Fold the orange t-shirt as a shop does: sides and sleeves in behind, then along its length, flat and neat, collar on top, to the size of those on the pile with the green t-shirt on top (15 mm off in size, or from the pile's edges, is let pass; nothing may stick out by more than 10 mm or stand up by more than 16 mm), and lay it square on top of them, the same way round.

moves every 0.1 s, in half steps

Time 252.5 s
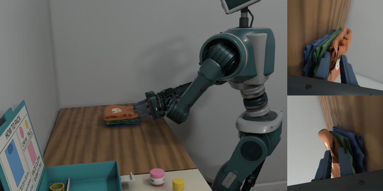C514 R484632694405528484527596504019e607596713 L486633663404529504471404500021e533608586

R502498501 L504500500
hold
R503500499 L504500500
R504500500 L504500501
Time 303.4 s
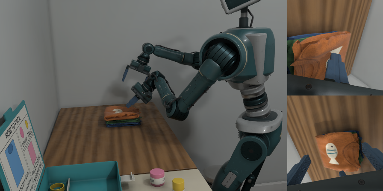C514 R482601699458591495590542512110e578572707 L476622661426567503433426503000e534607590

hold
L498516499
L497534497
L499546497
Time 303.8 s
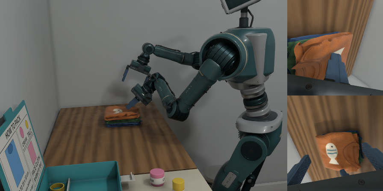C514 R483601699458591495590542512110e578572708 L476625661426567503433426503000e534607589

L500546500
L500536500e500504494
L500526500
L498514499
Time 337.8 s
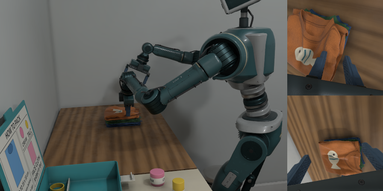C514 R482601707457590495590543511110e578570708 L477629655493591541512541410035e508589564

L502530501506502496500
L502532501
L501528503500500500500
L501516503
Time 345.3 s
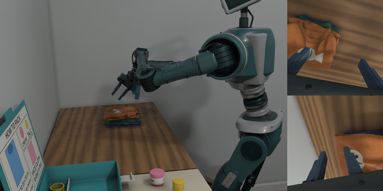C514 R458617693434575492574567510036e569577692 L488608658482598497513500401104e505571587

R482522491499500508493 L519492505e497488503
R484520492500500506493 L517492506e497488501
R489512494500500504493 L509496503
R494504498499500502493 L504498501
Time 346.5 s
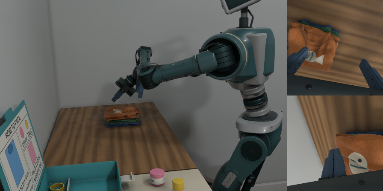C514 R454621691430571492571570509000e567577688 L491606659481598497513500401110e504569588

R499516502
R499520502
R501520503
R499520502
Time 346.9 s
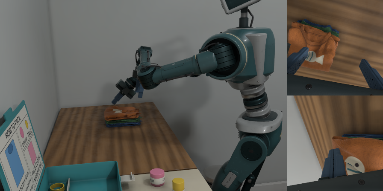C514 R454625692430571492571570509000e567577687 L491606659481598497513500401110e504569588

R500520500
R499520497
R501522498
R500522496
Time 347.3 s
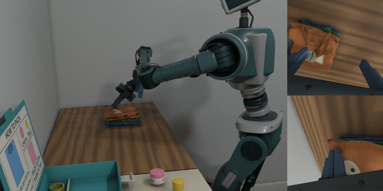C514 R454630692430571492571570509000e566577684 L491606659481598497513500401110e504569588

R500518496
R500510496
hold
hold
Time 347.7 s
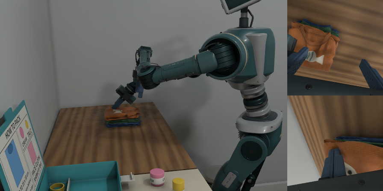C514 R454632691430571492571570509000e565577683 L491606660481598497513500401110e504569588

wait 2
R500496500
R500488500
R502480501
R502472501
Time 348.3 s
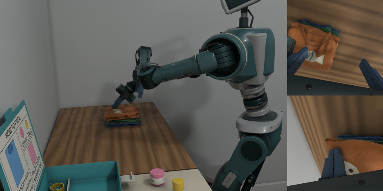C514 R454630691430571492571570509000e566578684 L491606659481598497513500401110e504569588

R501464503
R499454502
R500462504
R499480502
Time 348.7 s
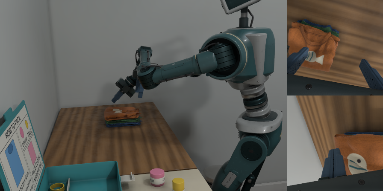C514 R454621691430571492571570509000e567577688 L491606659481598497513500401110e504569588

hold
hold
hold
R509490505501500496500 L506494500
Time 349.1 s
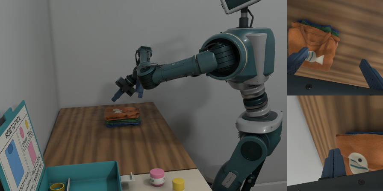C514 R454621691431572492571570509000e567577688 L491606659481598497513500401110e504569588

R515480510500500494515 L511490500501500503500e495488496
R520472514501500492500 L513488500e493482495
R522472515501500492526 L513490499499500502500e494484498
R524472515502500490500 L515490499499500502500e496484500
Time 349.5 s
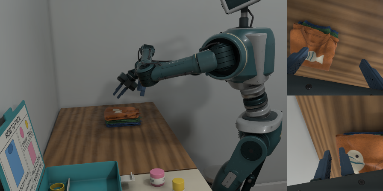C514 R459615695435576493575565510022e569576693 L494604659480598497513500401110e503566587

R528470517502500490521 L517488500e496484500
R532468518502500490500 L517486500499500502500e496484499
R535470521500500487520 L517488500499502502500e497484503
R535468520500500487500 L516488502e497482503
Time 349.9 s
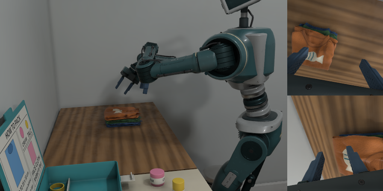C514 R466608699441581493580559510052e572575699 L498601659478598497512500401110e502563587

R538470518500500487522 L516490502501500503500e497484501
R539474521502500488500 L515490501e497484501
R541474522502498490521 L515492501499500502500e499484504
R540478519502498490500 L513494500e497482501
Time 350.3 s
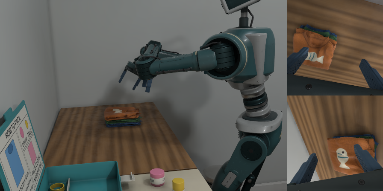C514 R475602703448585494585552511083e576573705 L501599660477597498513501401110e502559588

R538480518500500489520 L512494502e499482504
R537482516499500491500 L510494502e499484504
R533484514501500492517 L510494502e499482504
R533488514501500492500 L508498501499500502500e498484499
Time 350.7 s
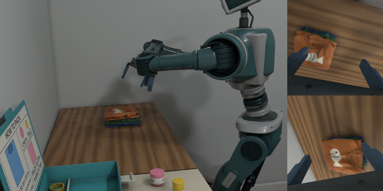C514 R482598707454589495588547511110e579572709 L503598660476597497513500401110e501556588

R529490513500500494500 L506496502e499484502
R519496507
R506500502501500498500
hold
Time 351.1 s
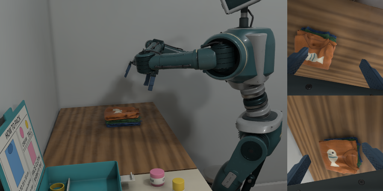C514 R485597708456590495589545511110e581571711 L504598660476597497513500401110e501553589

hold
hold
hold
hold
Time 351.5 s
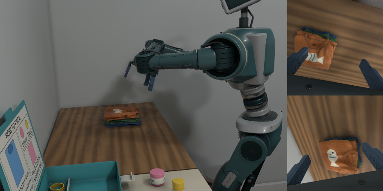C514 R485597708456590495589544511110e581571711 L504598660476597497513500401110e501554589

hold
hold
hold
hold
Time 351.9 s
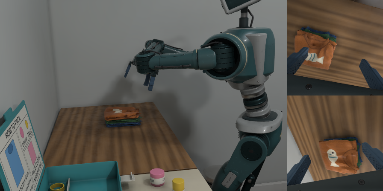C514 R485597708456590495589544511110e581571711 L504598660476597497513500401110e501554589

done
